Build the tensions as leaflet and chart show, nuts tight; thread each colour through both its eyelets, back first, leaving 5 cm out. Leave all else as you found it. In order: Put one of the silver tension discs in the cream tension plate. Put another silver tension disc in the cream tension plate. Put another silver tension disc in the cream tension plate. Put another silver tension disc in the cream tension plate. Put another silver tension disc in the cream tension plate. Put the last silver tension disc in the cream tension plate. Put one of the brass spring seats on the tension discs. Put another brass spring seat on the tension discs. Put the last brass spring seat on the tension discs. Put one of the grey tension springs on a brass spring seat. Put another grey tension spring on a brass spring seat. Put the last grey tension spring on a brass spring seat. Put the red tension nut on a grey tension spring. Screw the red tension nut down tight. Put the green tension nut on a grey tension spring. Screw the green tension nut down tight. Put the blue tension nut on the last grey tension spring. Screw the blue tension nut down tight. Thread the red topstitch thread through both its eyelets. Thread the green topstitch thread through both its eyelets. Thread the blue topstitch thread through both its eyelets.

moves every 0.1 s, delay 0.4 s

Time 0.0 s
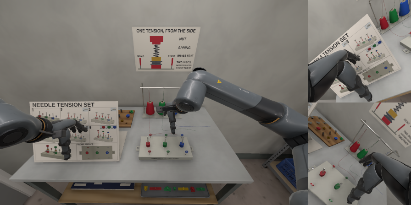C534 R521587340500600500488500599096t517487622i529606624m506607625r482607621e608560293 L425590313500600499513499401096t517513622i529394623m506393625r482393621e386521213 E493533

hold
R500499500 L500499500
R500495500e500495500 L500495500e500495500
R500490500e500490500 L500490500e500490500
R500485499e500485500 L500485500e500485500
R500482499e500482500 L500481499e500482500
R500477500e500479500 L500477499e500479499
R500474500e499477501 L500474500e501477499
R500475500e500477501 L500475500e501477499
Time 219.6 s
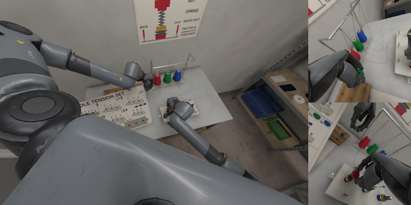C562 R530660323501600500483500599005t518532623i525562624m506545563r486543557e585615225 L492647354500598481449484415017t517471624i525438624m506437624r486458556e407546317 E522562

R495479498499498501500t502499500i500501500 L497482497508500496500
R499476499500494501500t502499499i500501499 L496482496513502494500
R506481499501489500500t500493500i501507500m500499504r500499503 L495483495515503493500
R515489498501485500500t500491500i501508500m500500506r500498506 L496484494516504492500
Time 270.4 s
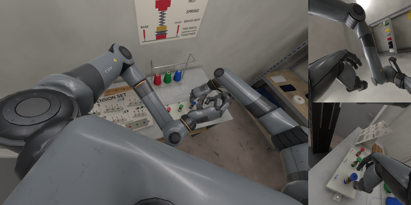C562 R571653334501600500401501486021t517521623i526572624m506544575r487541566e609583257 L561592303540502592425557532050t517487623i527420624m506420625r487460566e470569329 E522562

R500508500500499501500
R500515500
R500517500499500501500
R501513502
R505508510
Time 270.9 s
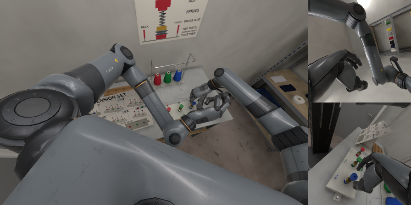C562 R571653334501600500401501486021t517521623i526572624m506544575r487541566e608583258 L561592303540502592425557532050t517487623i527420624m506420625r487460566e470569329 E522562

R511503519
R517500515
R523499505i500498500
R523500493i500496500e509495494
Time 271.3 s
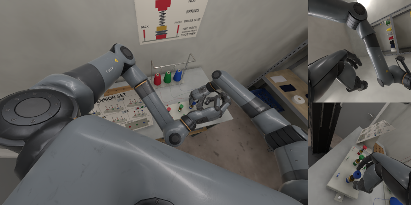C562 R571660335500600499401500486021t517521623i526572624m506544575r487541566e604585260 L561592303540502592424557532050t517487623i527420624m506420625r487460566e470569329 E522562

R520501482e515496486
R509501476i500496500 L502499497501500500500
R496503474
R484503483
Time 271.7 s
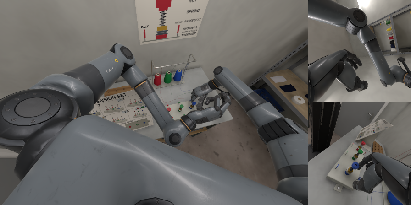C562 R578660339499600500401499486023t517521623i526577625m506544575r487541566e604583263 L561592303540502592425557532050t517487623i527420624m506420625r487460566e470569329 E522562

R478501495i500502500
R479500507i500502500
R485500515
R496500519 L500500500
